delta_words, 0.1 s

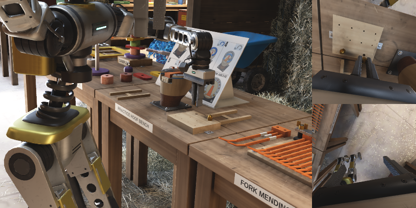R -7 69 674, 0 100 0, -24 0 -97, 110. L 157 385 1296, 0 100 0, -54 0 84, 14. Base. Camera 452, 1 29 96, 100 -4 0

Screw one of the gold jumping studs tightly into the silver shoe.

R right 0 L left 5 up 47 away 9 ccw 3 close 14 B500500500
